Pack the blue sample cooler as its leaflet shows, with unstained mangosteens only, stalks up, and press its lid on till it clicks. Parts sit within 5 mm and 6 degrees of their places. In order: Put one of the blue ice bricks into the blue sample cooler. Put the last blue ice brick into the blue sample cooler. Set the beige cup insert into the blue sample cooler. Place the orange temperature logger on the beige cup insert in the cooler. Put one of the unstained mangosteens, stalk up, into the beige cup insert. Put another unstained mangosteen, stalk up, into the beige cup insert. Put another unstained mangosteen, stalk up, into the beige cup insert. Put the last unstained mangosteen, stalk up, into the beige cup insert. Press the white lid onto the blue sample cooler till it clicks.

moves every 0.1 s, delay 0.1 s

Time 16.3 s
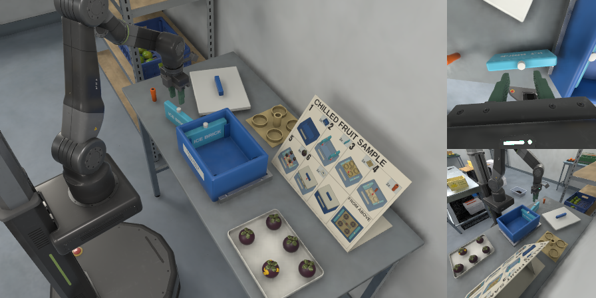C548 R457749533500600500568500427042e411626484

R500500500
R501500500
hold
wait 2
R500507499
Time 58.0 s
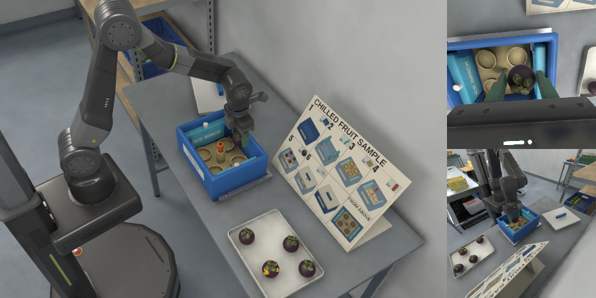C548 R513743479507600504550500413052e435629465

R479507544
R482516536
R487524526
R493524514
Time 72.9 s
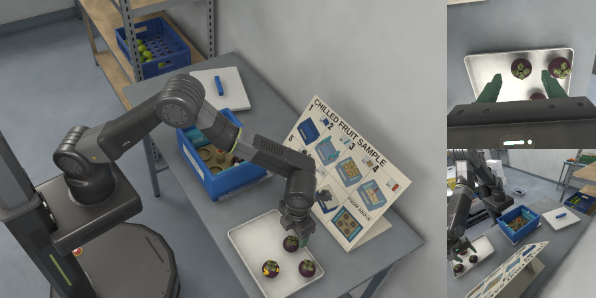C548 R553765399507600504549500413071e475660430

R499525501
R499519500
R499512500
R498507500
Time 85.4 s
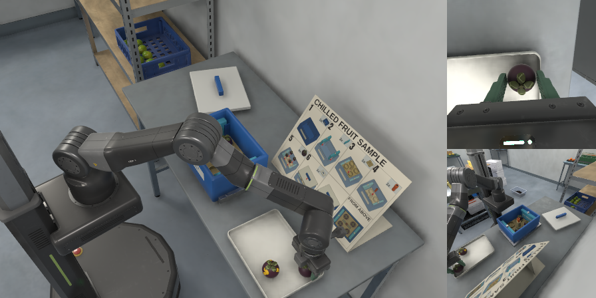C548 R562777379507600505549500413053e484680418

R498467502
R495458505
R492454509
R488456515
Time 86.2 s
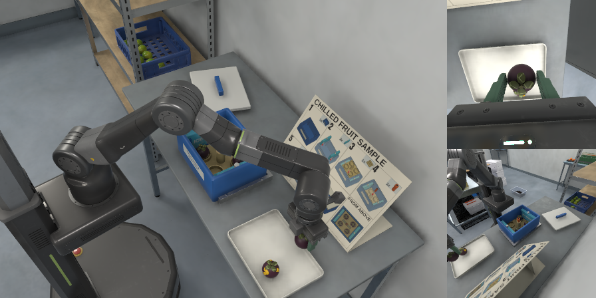C548 R554746390508600504549500413053e469654427

R469488539
R468493542
R467496542
R467497542
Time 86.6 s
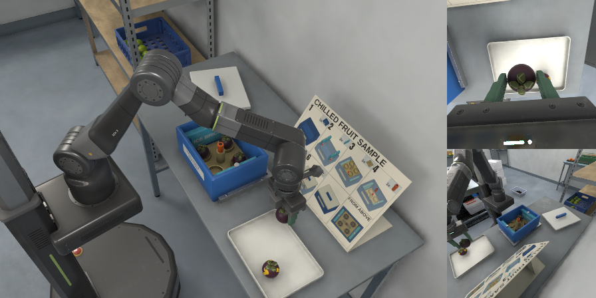C548 R542742405508600504549500413053e460644435

R467497542
R467497542
R466497542
R466497542
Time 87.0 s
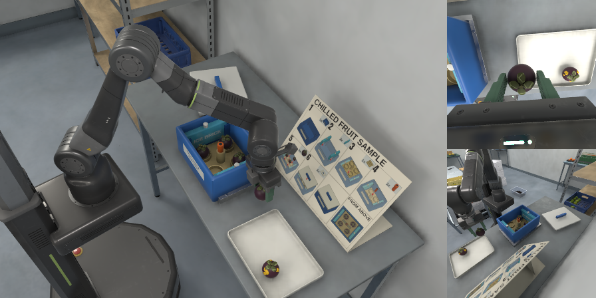C548 R528741424508600504549500413053e447634444

R467497542
R467497541
R467497541
R467498542
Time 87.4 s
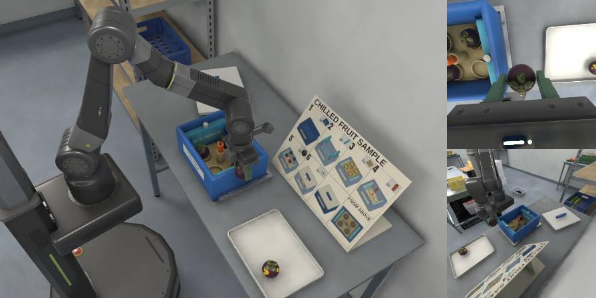C548 R514741442508600504549500413053e435628451

R468499542
R468504540
R471511536
R479522527
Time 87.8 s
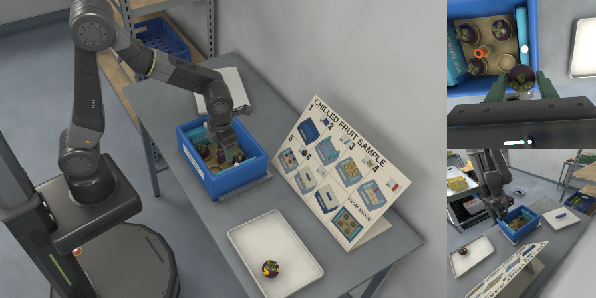C548 R499741460508600504549500413053e423624456

R488531516
R495537507
R498538502
R499537500
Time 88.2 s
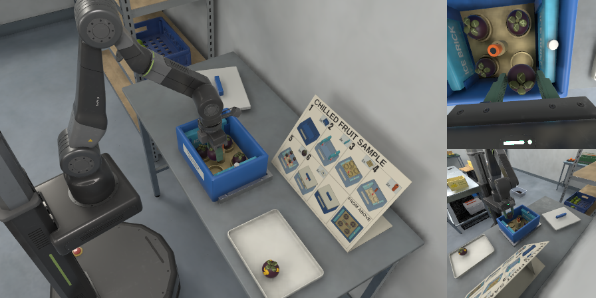C548 R493754468507600504549500413053e428626461

R499534499
R499528499
R499521500
R499515500
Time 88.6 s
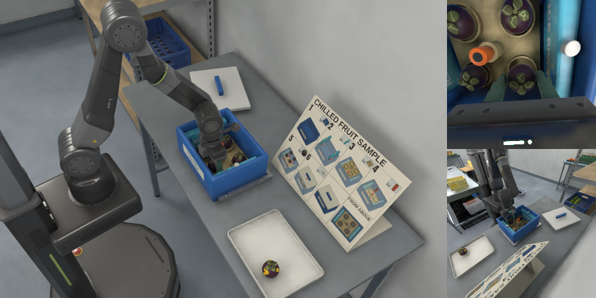C548 R493769468507600504549500413053e440632466

R499510500
R499505500
hold
hold
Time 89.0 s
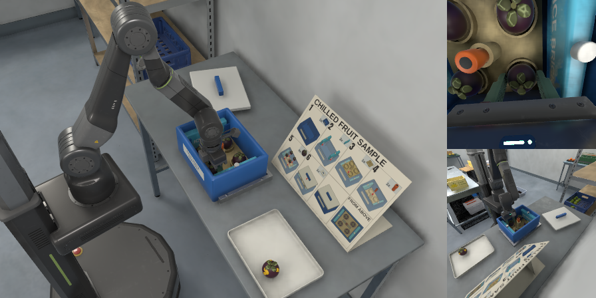C548 R493774468508600504549500413053e445634467

R499500500500500500510
R499500499500500500509
hold
hold
R499495500
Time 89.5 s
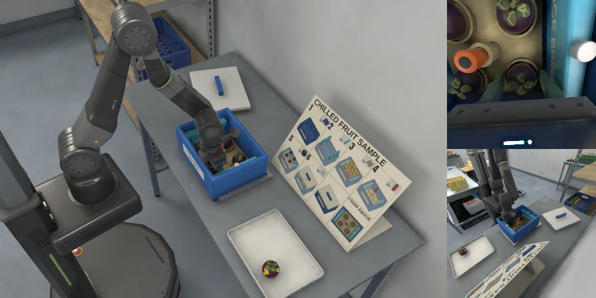C548 R493774468507600505549500413063e445635467

R499487500
R499476501
R499466501
R499460504500497500489
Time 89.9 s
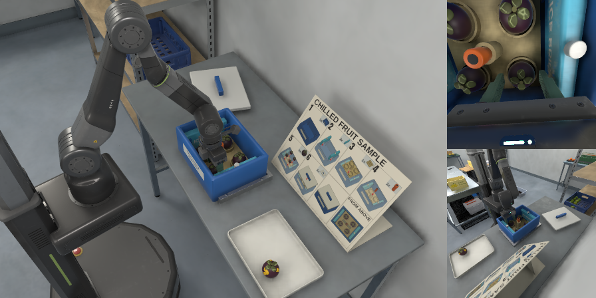C548 R493769468507600504549500413062e440632466

R500457511500493500500
R502462521499490501500
R503471531499489501500
R504483540500488501500
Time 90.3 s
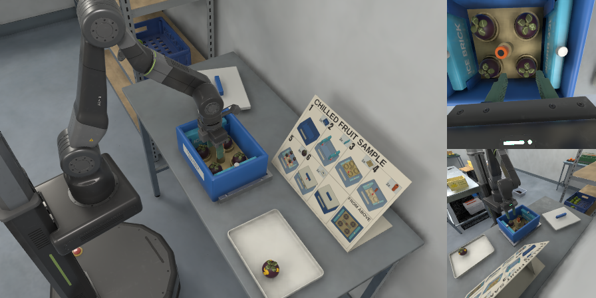C548 R494751473507600505557500418051e427626463

R504492547500487501500
R504497551499486501500
R505499552499485501500
R505500551500484500500
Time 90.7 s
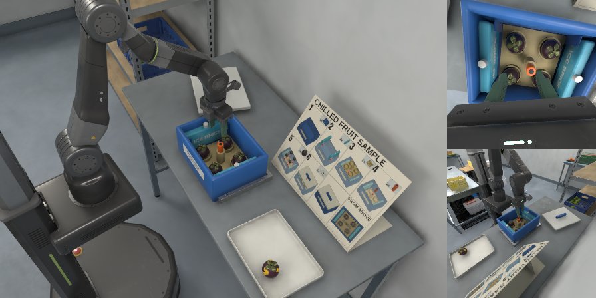C548 R496746496504600504574500433051e428628472

R504500551500483500500
R504500551500483501500
R503501551500483501500
R502503551499483500500
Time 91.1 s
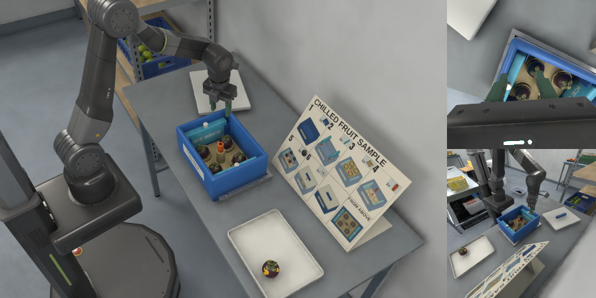C548 R498747516502600504587500451051e431632481

R501504551499483500500
R501505551500483500500
R499506551500484500500
R498508551499484500500
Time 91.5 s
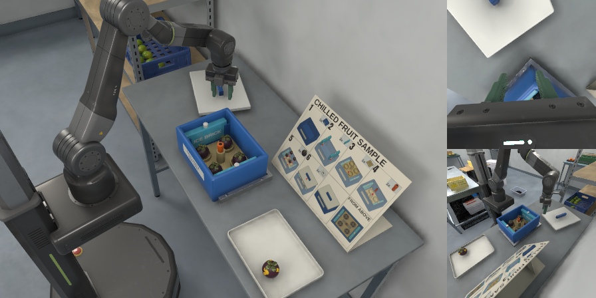C548 R499749539501600502597500476051e434639494

R497509550499485500500
R496510550500485500500
R495511549500486500500
R494512547500487500500
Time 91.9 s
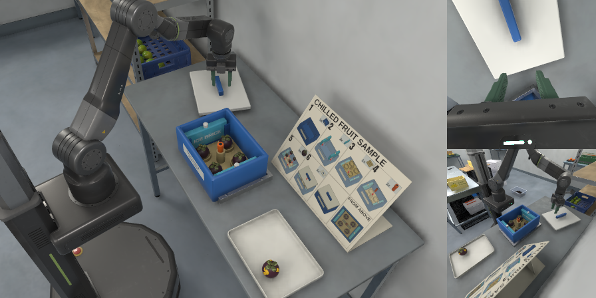C548 R498753562500600501600500499051e437649508

R494512545500488500500
R495509537500491500500
R497506526500494500500
R499503514
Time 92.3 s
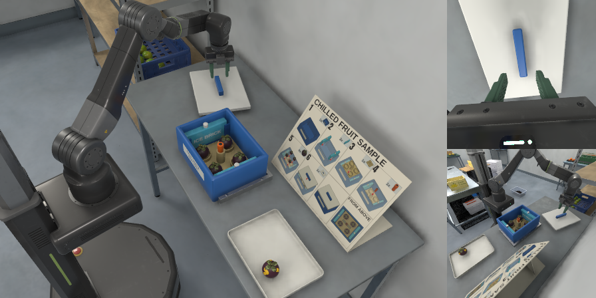C548 R495758582500600499599500517051e437661521

R499501505501499500500
hold
hold
hold
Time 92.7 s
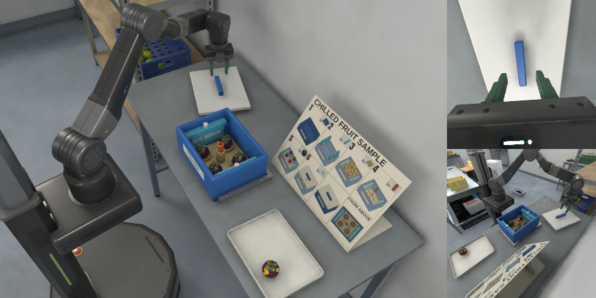C548 R495759586500600500598500520051e437664523

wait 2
R501498498
hold
R500499498
hold
